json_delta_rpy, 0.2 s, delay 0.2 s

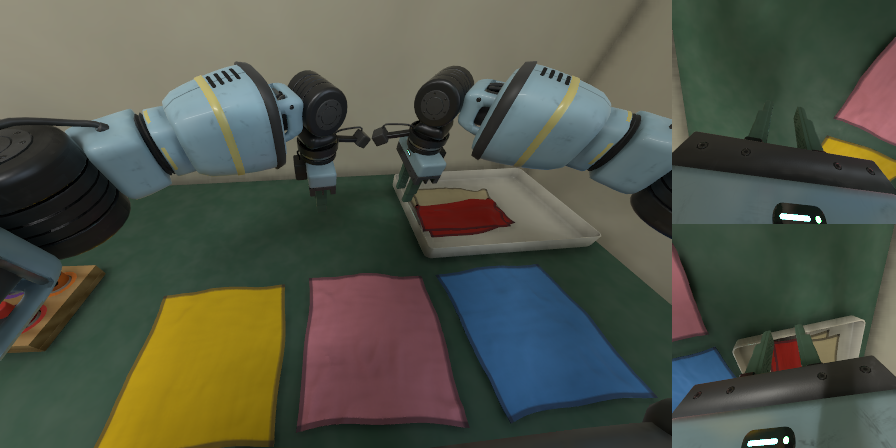R 627 -203 128, 17 3 -98, 98 8 18, 31. L 610 -7 127, 16 1 -99, -98 -8 -16, 31. Base. Head -5 45. Camera 217 -7 444, 70 -6 -71, -9 -100 0

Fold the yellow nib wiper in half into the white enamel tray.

{"right": {"position": {"x": -24.7, "y": 26.8, "z": -4.6}, "rotation": {"roll": -0.4, "pitch": 1.4, "yaw": -0.5}, "grip": 0.58}, "left": {"position": {"x": -23.1, "y": 26.8, "z": -3.7}, "rotation": {"roll": -0.4, "pitch": 1.3, "yaw": -0.5}, "grip": 0.58}}
